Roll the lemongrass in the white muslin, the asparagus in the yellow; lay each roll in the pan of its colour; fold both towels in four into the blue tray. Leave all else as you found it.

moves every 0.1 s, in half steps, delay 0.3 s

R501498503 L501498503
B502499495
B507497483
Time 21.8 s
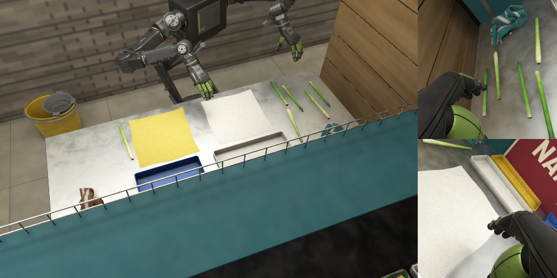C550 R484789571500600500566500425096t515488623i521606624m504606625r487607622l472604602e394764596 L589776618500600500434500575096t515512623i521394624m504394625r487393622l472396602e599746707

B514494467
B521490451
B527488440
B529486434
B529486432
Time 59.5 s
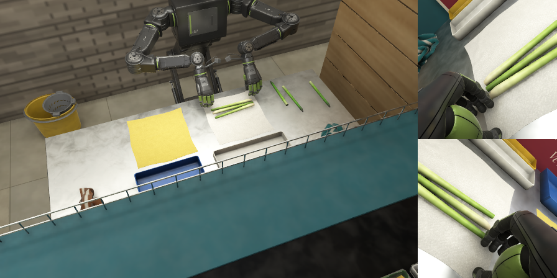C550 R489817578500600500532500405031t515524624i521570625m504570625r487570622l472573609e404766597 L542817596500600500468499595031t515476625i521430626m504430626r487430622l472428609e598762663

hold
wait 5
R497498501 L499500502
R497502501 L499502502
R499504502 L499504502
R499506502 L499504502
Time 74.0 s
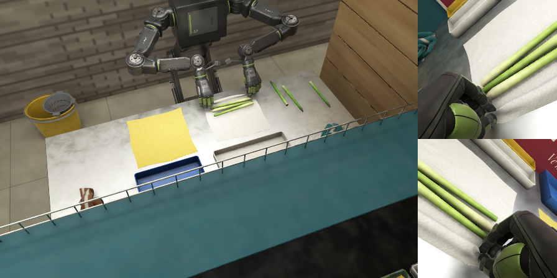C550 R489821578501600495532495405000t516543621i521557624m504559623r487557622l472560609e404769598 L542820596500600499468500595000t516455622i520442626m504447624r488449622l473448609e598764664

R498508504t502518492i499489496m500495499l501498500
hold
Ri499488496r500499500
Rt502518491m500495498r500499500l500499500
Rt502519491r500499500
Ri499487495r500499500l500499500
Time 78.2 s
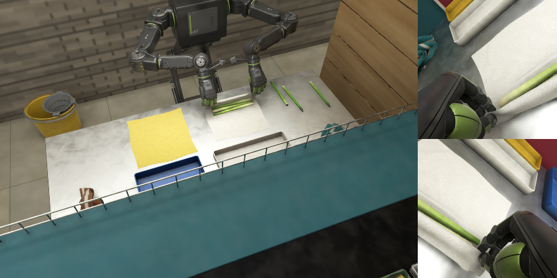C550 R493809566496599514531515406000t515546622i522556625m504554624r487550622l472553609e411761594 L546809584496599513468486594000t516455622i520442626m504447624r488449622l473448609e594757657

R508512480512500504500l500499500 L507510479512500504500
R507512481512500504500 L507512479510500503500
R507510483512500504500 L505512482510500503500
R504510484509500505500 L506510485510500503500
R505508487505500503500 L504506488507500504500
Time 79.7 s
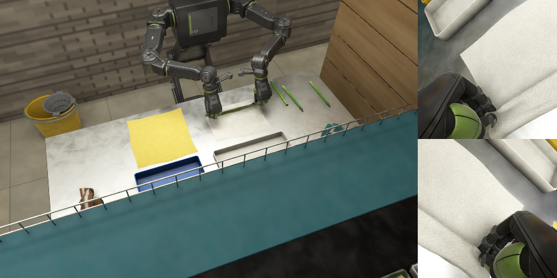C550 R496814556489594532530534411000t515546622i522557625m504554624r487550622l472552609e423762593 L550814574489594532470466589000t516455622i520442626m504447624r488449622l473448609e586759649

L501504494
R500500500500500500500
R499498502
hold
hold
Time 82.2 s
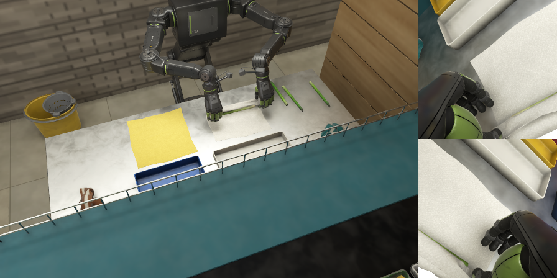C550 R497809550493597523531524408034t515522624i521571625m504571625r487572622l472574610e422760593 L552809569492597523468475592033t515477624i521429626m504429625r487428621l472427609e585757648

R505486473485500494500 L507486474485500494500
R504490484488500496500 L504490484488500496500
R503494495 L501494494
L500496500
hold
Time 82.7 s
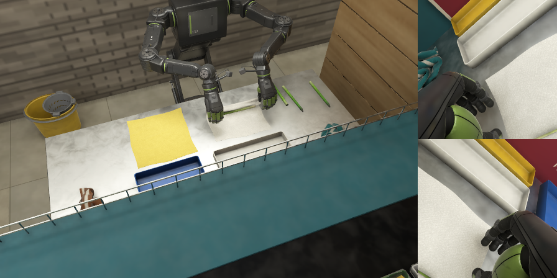C550 R499805542497599510532510406034t515522624i521571625m504571625r487572622l472574610e422759593 L554806561496599510468490594033t515477624i521429626m504429625r487428621l472427609e585756648

R499498502
hold
Re504504500 Le496484498
Le496466498
Le495460497
Le493466496
R501494507498500499500 L502496505500502500500e497472501
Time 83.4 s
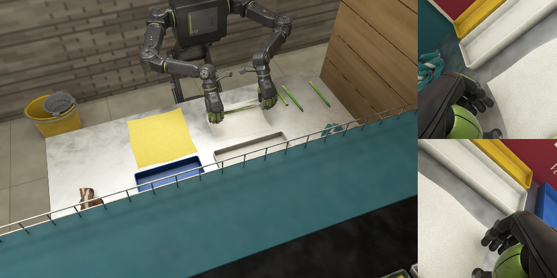C550 R499805542497600508532509406034t515522624i521571625m504571625r487572622l472574610e422759593 L555805561497600509468491594033t515477624i521429626m504429625r487428621l472427609e585754648

R505494521495500497500 L509498514498506499500e510484512
R512494538488500496500 L516500522494512499500e526496527
R519492555482500495500 L524500533492518498500
R524488567479500493500 L531500541490524497500
R528488576480500492500 L532502546488528498500
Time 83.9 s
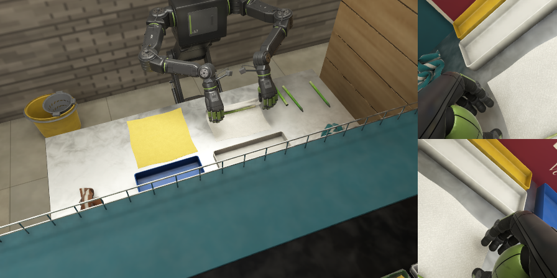C550 R500805544499600506532506405034t515522624i521571625m504571625r487572622l472574610e420760593 L556805562498600507471492595033t515477624i521429626m504429625r487428621l472427609e587746651

R530490581477500492500 L536502548487528500500
R530494585475500492500 L538502549488530501500
R531498584475500492500 L538502549488530501500
R532504582477500492500 L537502551488530501500e534502569
R532508582477500492500 L535504550488528501500
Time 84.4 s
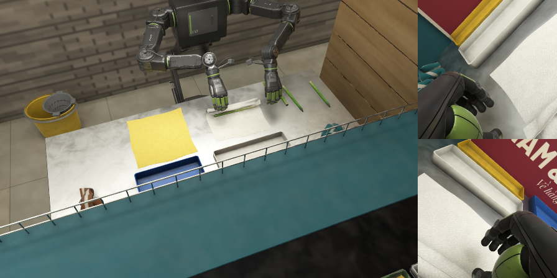C550 R508802562505599485531484406034t515522624i521571625m504571625r487572622l472574610e420761593 L565806573500600497494503600033t515477624i521429626m504429625r487428621l472427609e601748668

R528508576480500492500e552504500 L533502544490526502500
R525508565483500493500e556482500 L527502539490524502500
R517508549487500495500t500501500e551472502 L520500531491518500500e509488539
R510508537490500497500e539480502 L514502525495512502500e503472524
R504500518e521484502 L507494513e499472511
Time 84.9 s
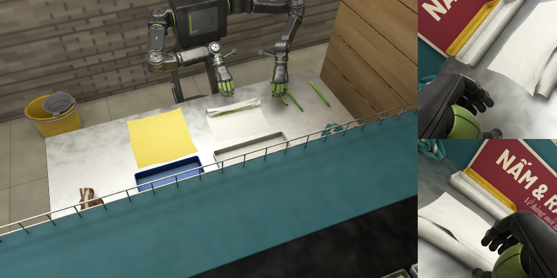C550 R516804581512593466530464412034t515522624i521571625m504571625r487572622l472574610e430764593 L574807584498599487518513598033t515477624i521429626m504429625r487428621l472427609e607750683

Re506494501 Le499494502
L497498501501500498500
hold
hold
hold
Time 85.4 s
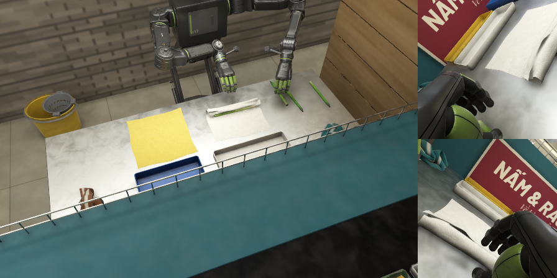C550 R519805589514590459529456415034t515523624i521571625m504571625r487572622l472574610e439759593 L577807589495598483527518595033t515477624i521429626m504429625r487428621l472427609e609746690

hold
R495498502
hold
hold
hold
Rt501500500i500501500
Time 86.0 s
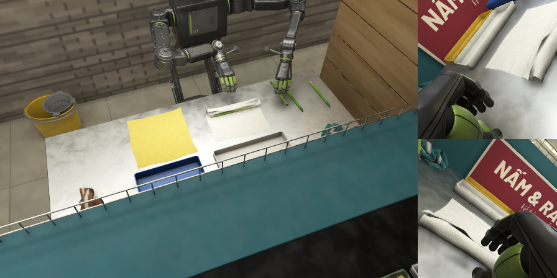C550 R519805589514590459529456415034t515523624i521571625m504571625r487572622l472574610e439759593 L578808588496598483527517595033t515477624i521429626m504429625r487428621l472427609e609746690

Rt520510499i501512501m500507502r500502500
Rt544530490i503543494m500525504r499515501l498506499
Rt548549473i504559481m500556495r498539498l493522495
Rt527559459i504548477m500567478r496554487l491534488
Rt495554459i502525482m501550474r496552476l491538479
Rt489532474i501510491l495523485
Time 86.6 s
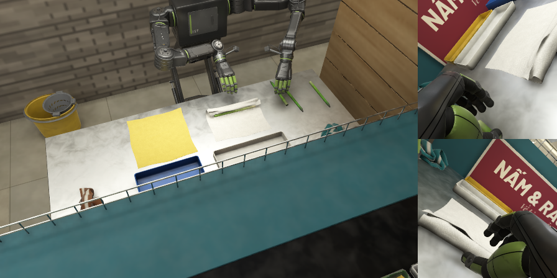C550 R519805589514590459529456415040t550541620i523602624m504590629r487582623l471578609e438759593 L578808588496598483527517595033t515477624i521429626m504429625r487428621l472427609e609746690

Rt493512490i501508492m500508492
Rt494504499m500503497r500505495l499505494
R498502499
R499514497e508494502
R500528496498502499500l500501499e519488503
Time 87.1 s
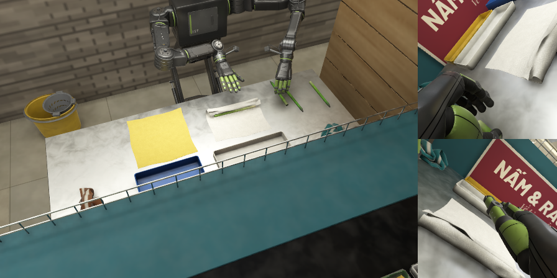C550 R519805589514590459529456415030t560602574i526642599m504652603r482643600l461619589e438759593 L578808588496598483527517595033t515477624i521429626m504429625r487428621l472427609e609746690

R502544492496506500500e519510503 L497498501e499502497
R501558489497506501500e518534505 Le499496497
R501562489498504499500e517534507
R499564493498504499500e515530506
R499546497e518512505
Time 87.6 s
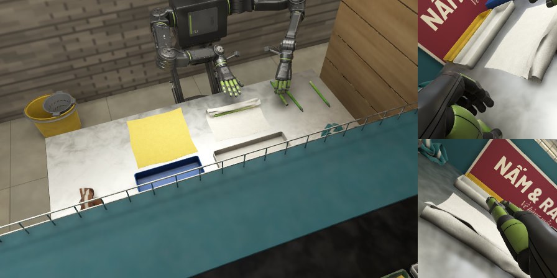C550 R519813587513589457526455415030t556604575i527644597m504654602r482645598l460623585e441759594 L578808589496598483527517595033t515477624i521429626m504429625r487428621l472427609e609747690

R497530501e514500503
R497512501e504498500
Re500500500
hold
hold
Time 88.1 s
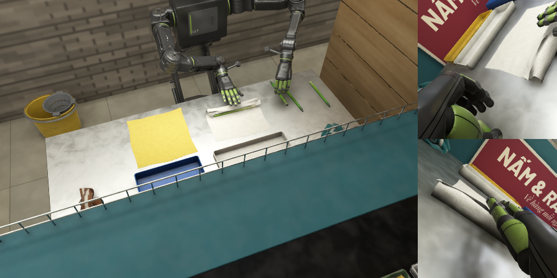C550 R520826585512589456524454415030t556604575i527644597m504654602r482645598l460623585e445764595 L578808588496598483527517595033t515477624i521429626m504429625r487428621l472427609e609746689

hold
R496500503
R496504503e506498501
R499508502e509494500
R499508502
R497510501
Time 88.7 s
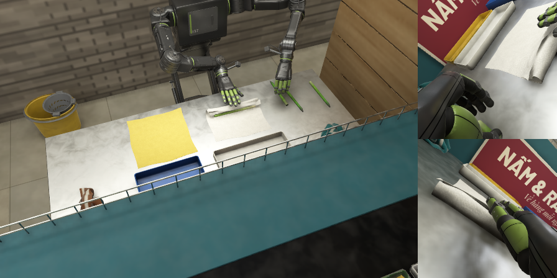C550 R520826585512589456524454415030t556604575i527644597m504654602r482645598l460623585e445765595 L578808588496598483527517595033t515477624i521429626m504429625r487428621l472427609e609745689

R497510501e504502502
R497510501e508496502
R497508501e508498502
R496510503e506500501
R498508504e506498501
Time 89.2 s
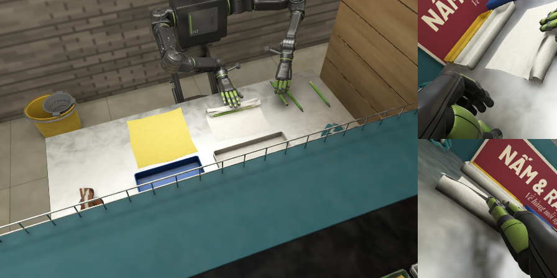C550 R520829585512589456525454415030t556604575i527644597m504654602r482645598l460623585e447765595 L578808588496598483527517595033t515477624i521429626m504429625r487428621l472427609e609746689

R499510502e508500502
R497498501
Ri500499501
Ri500498502r500499501l500498502
Ri500499501
